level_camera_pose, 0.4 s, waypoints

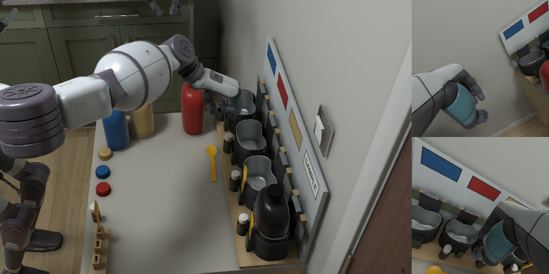R 67 882 984, 10 99 1, 99 -10 -12, 12, tips 21 35 153, 23 80 156, 9 54 91. L -129 818 1453, 15 99 2, -99 15 -7, 23, tips 21 -36 153, 29 -80 155, 5 -80 155. Base. Camera 1102, 1 70 71, 100 -1 0
R517720496510599501599490488012t500500500i500500500m500500500 L468705613515599502401515493023t500500500i500500500m500500500 B500500500

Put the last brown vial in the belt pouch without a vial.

R495721497510599502591492460026t501491500i499510499m500500502 L468704613i500499500
